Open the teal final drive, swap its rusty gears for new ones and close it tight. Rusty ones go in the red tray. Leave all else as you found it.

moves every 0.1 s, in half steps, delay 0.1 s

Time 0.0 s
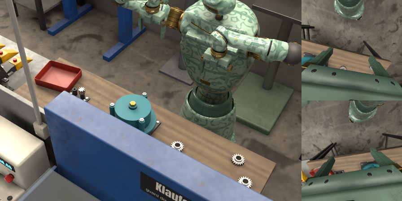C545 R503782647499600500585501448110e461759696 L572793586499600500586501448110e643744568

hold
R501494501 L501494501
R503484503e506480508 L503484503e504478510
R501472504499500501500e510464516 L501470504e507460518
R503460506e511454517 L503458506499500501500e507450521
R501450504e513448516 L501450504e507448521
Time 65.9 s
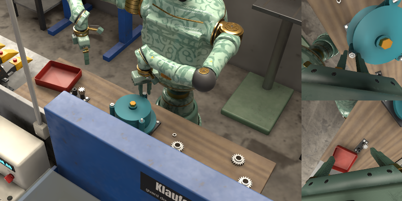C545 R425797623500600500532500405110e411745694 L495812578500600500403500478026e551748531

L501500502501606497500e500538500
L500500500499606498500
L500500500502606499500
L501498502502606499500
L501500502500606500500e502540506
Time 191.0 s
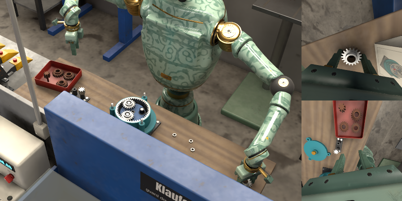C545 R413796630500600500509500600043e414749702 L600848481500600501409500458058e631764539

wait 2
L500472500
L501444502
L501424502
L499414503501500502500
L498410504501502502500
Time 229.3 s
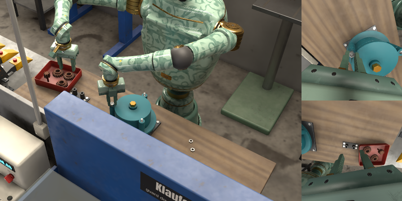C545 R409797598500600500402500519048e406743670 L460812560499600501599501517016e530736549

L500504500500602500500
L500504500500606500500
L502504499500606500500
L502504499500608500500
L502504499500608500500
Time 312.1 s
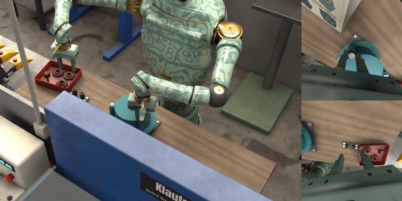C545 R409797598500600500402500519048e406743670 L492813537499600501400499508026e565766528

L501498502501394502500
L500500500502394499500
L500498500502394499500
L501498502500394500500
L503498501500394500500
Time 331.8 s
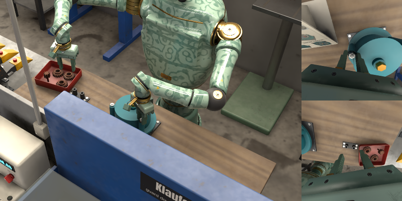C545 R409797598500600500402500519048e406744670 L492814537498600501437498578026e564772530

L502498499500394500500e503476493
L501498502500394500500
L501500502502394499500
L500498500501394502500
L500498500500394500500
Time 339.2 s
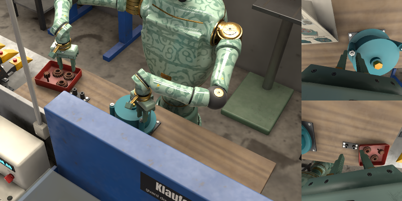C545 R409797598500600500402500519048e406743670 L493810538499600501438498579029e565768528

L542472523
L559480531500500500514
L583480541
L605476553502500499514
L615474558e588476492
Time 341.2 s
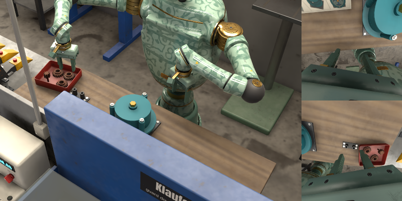C545 R409797598500600500402500519048e406744670 L533796558498600501439498579070e597755524

done
